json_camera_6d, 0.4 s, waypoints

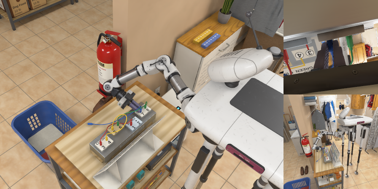R -14 88 1615, 78 62 0, 50 -63 59, 11. Base. Camera 2175, 6 -66 -75
{"arm": {"position": [-0.014, 0.088, 1.615], "rotation": [-0.369, 0.465, 0.805, 0.504, -0.627, 0.594], "gripper": 0.011}, "base": [0.000, 0.000, 0.000]}

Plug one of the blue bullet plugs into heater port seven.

{"arm": {"position": [-0.014, 0.087, 1.615], "rotation": [-0.381, 0.454, 0.805, 0.503, -0.629, 0.593], "gripper": 0.022}, "base": [0.000, 0.000, 0.000]}
